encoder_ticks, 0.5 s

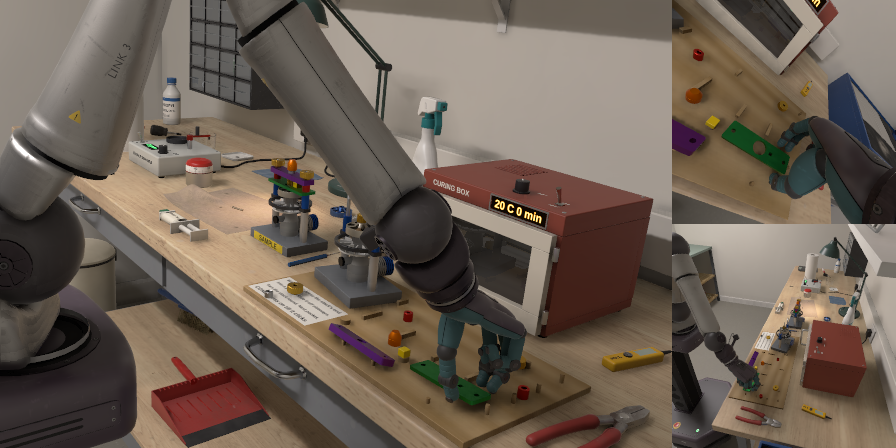R joints 30 27 -5 113 73 17 -99, 489 -224 33, -2 -8 -100, 100 -7 -1, 41, tips 15 19 125, 24 75 126, 7 75 125, -10 40 66, -21 39 60. Torso joints 665. Base. Camera -97 -702 456, 58 75 -31, 80 -59 7
2388,2357,1991,3337,2879,2240,924,41,15,19,125,24,75,126,7,75,125,-10,40,66,-21,39,60,665,0,0,2048

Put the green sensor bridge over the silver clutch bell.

2405,2369,2012,3339,2914,2225,880,30,15,25,125,24,69,126,7,70,125,-10,40,66,-22,39,60,665,0,0,2048
